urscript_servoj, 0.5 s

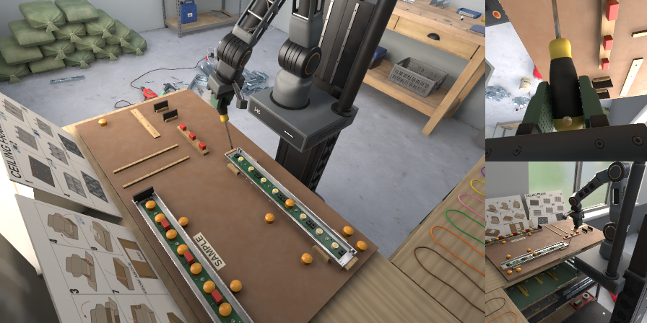R joints -5 3 131 -21 49 -71, 379 -25 175, 0 -28 -96, 100 0 0, 32. Torso joints 540. Base. Camera 850 581 680, -50 -50 -71, -77 64 9
servoj([-0.0832, 0.0575, 2.2846, -0.3703, 0.8602, -1.2331])
rq_move(168)
set_torso([0.540])
set_base([0.000, 0.000, 0.0000])

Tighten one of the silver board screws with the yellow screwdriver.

servoj([-0.1470, 0.0106, 2.2442, -0.0436, 0.8914, -1.3956])
rq_move(173)
